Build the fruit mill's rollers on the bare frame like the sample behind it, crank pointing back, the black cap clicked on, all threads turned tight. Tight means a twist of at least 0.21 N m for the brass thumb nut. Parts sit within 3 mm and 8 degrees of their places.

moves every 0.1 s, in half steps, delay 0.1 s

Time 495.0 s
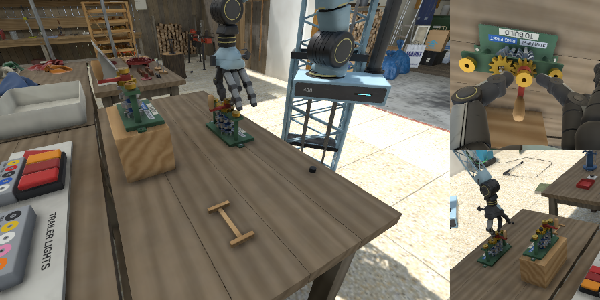C531 R504569455500600500564500423038t500468676i530616664m500529678r470616664e576417492

R500500500500412500500i500505496r500504497
R500500500500410500500
R503500499500410500500r500501499
R503500499500418500500
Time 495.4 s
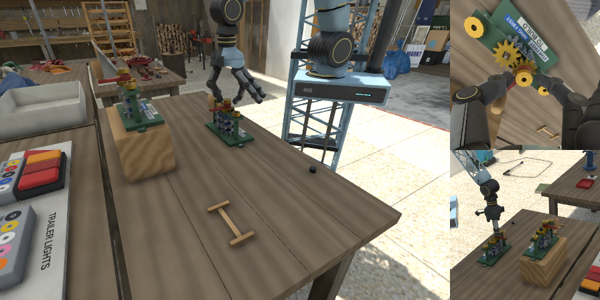C531 R504569455500600500597500477037t500469676i530624657m500529678r470624657e575417494

R500500500500448500500
hold
hold
hold
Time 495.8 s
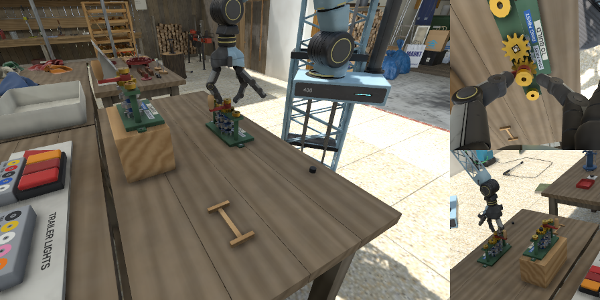C531 R504569455500600500599500516037t500469676i530625657m500529678r470625657e574417496

R500498500500502500500t500502500m500498500
R500500500500504500500t500505500m500495500
R500500500500506500500
R502500501500506500500t500504500m500495500
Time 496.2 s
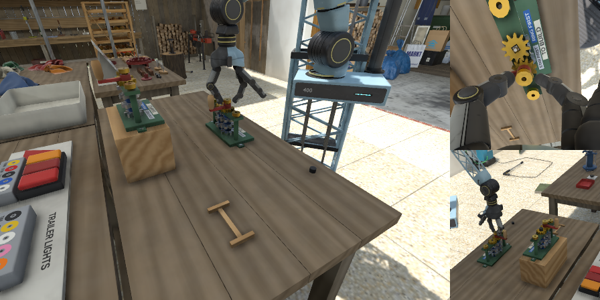C531 R504569455500600500599500514032t500471676i530625657m500526678r470625657e574417496

R500498500500506500500t500501500m500495500
R500500500500508500500t500499500m500495500
R499500502500524500500m500495500
R501500503500546500500t500505499m500494498r500499501
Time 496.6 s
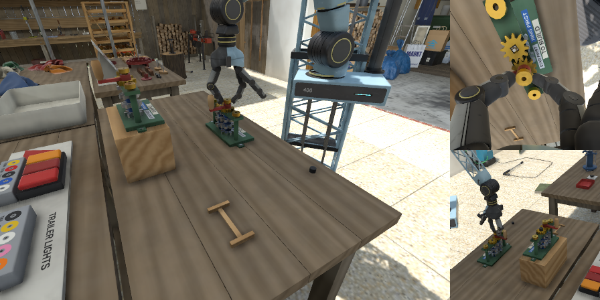C531 R504569455500600500600500508026t500472676i530625657m500521678r470625657e574417495

R500500500500568500500t500517494i500497503m500477490r500494505
R498500499500582500500t500527489i500493506m500463480r500493506
R498500499500588500500t500530487i500492507m500459477r500492506
R500498500500588500500i500492506m500458476r500492506
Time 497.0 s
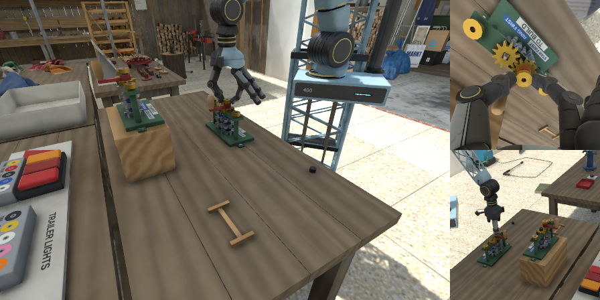C531 R504569455500600500591500459021t500475675i530620661m500519677r470619661e575417494

R500498500500588500500i500492506r500492506
R500498500500590500500i500492506r500492505
R499498502500590500500i500492505r500492505
R499498502500588500500r500492505
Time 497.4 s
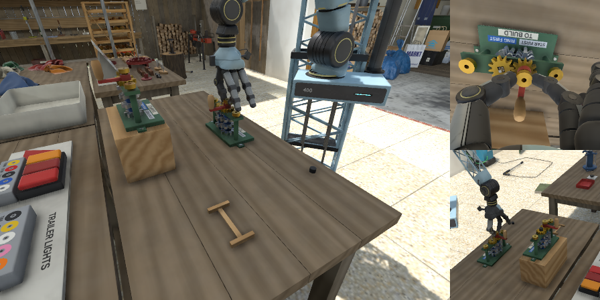C531 R504569455500600500548500412021t500475675i530611668m500519677r470609668e576417492

R501498503500588500500r500492505
R501498503500588500500i500495503r500492505
R501498503500590500500i500493504r500493504
R501498503501590498500
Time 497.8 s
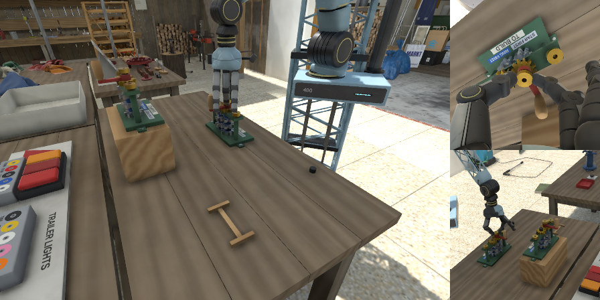C531 R504570455500600499487499401021t500475675i530604672m500520677r470600674e577417489

R501498503501582498500
R502498501502552501500
R502498501502520501500
hold
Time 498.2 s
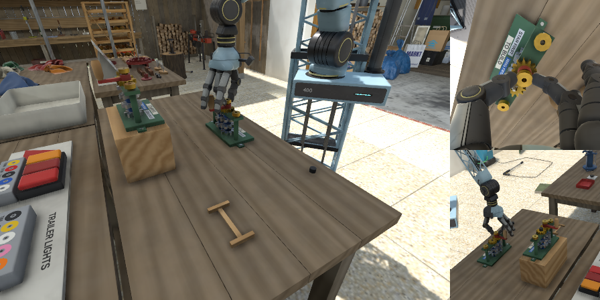C531 R503570455499600500442500418021t500475675i530599675m500520677r470597676e578418487

hold
Rt500514495m500477491
R501498503500494500500t500499500m500499500
R501498503500488500500m500501500
R502498501500478500500
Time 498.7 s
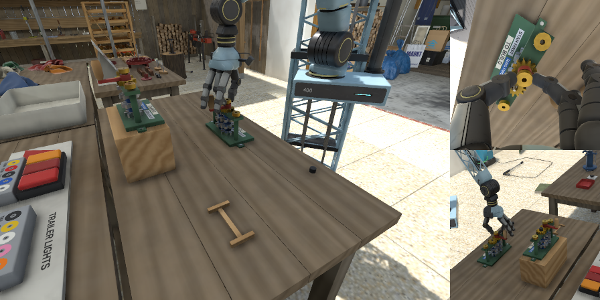C531 R503569455500600500444500417023t500475675i530599675m500521678r470597676e578417487

R502500501501452498500t500499500m500499499
R503500499501426498500m500499499
R500500500500412500500t500495500i500502499m500503499r500502499
R502500501500408500500t500494500i500513492m500506500r500514492
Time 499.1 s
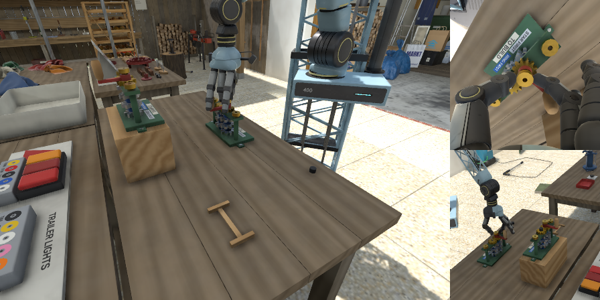C531 R504569455500600500473500404027t500473675i530599675m500524678r470597676e578417488

R502500501500408500500t500494500i500516490m500506500r500520487
R500500500500410500500t500497500i500515490r500520486
R500500500500410500500t500500501i500513490m500501500r500514489
R500500500500410500500t500501500i500510492r500509493
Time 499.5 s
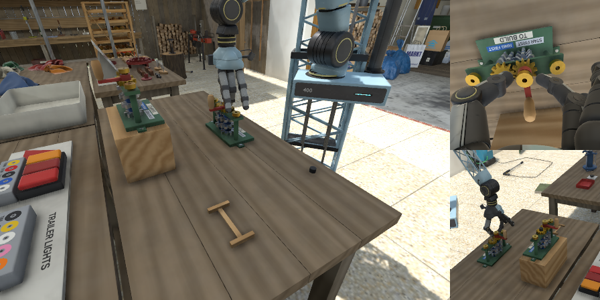C531 R504569455500600500537500407039t500467675i530614666m500529678r470615665e577417491

R500500500500408500500i500507494r500505496
R501500498500410500500t500501500
R501500498500410500500r500501499e492500518
R500500500500428500500i500501499
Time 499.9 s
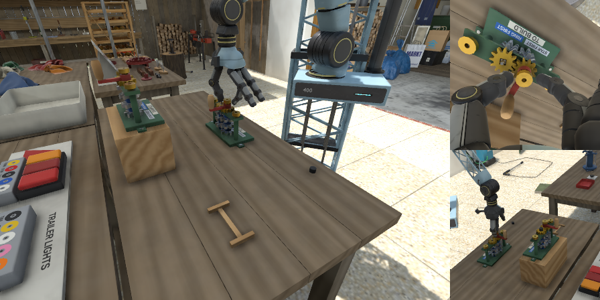C531 R504569455500600500586500449038t500468676i530624658m500529678r470624658e576417493

R499500502500464500500
hold
hold
hold
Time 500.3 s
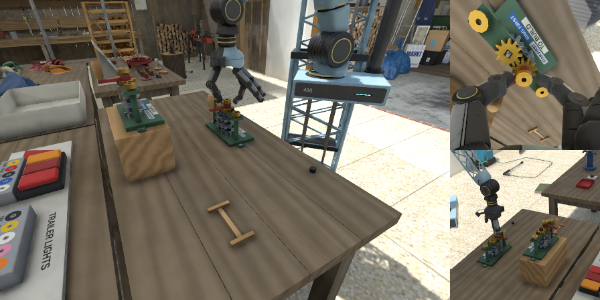C531 R504569455500600500598500479037t500469676i530624657m500529678r470624657e574417495

Rt500503500m500497500
R501498498500504500500t500505500m500496500
R501498498500506500500m500496500
R500500500500506500500t500505500m500496500
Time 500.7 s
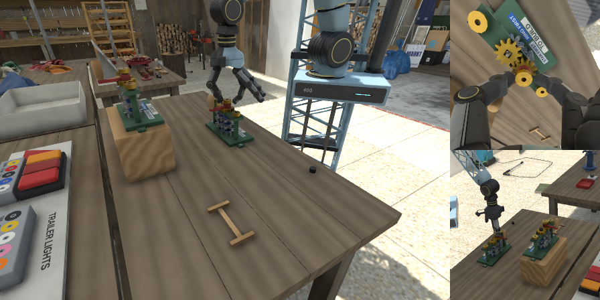C531 R504569455500600500597500477032t500471676i530624657m500527678r470624657e575417495

R502500501500504500500t500499500m500496500
R502500501500506500500t500499500m500496501
R502500501500510500500m500496501
R500500500500520500500m500495500
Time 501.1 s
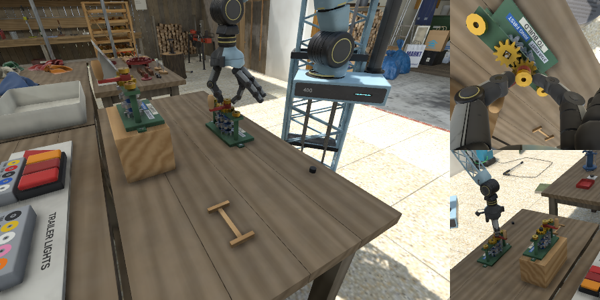C531 R504569455500600500596500473028t500471676i530624657m500522678r470624657e575417495

R498500499500546500500m500498500
R498500499500574500500t500512496i500497503m500483493r500497503
R500500500500588500500t500523491i500493506m500468484r500493506
R499500502500590500500t500530487i500493506m500457475r500493506
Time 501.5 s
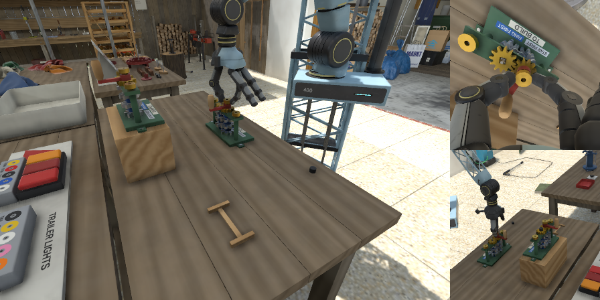C531 R504569455500600500579500439023t500473675i530623658m500519678r470623658e575417494

R499498502500588500500i500492506r500492506
R499498502500588500500i500492506r500492506
R499498502500590500500i500492506r500492506
R499498502500590500500i500492505r500492505
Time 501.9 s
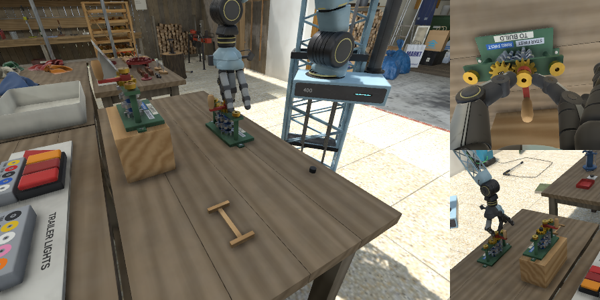C531 R504570455500600500527500404021t500475675i530613666m500519677r470613666e576417491

R501498503500590500500i500492505r500492505
R501498503500590500500i500493504r500492505
R501498503500588500500i500492504r500492505
R501496503502570501500
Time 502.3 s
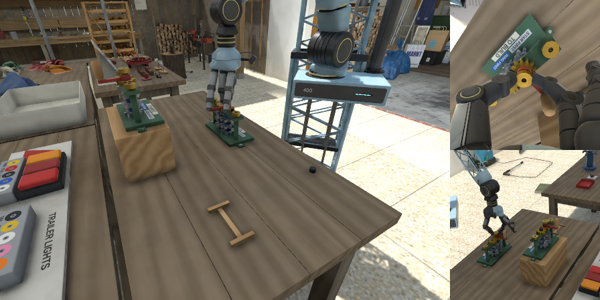C531 R504570455500600499463499407021t500475675i530604672m500519677r470604672e577417489

R501496503502536501500i500494503m500457475
Ri500494503r500499500
hold
hold
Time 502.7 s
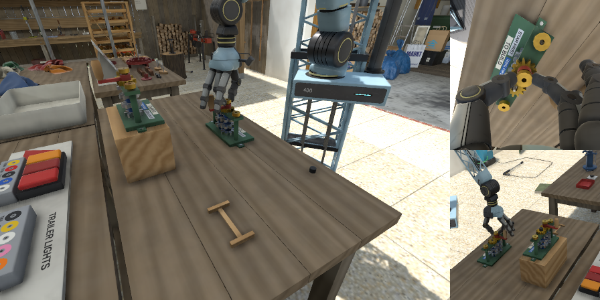C531 R503570455499600500442500418021t500475675i530596676m500519678r470599675e578418488

Rt500514495i500500499m500476490
R503498503501494498500t500501500i500502499m500499500
R503498503501488498500t500499500m500501500
R502498501500478500500
R502498501500452500500t500499500
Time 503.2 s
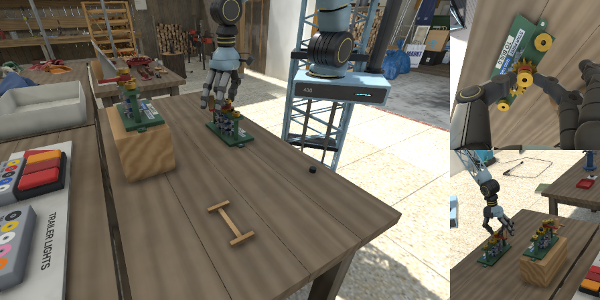C531 R504569455500600500445500416025t500474675i530597675m500522679r470599674e578417488

R502500501500426500500t500498500m500499499
R500500500500412500500t500495500i500502499m500503499r500501500
R500500500500410500500t500492500i500514492m500506499r500513492
R500500500500410500500t500494500i500517490m500506499r500516490
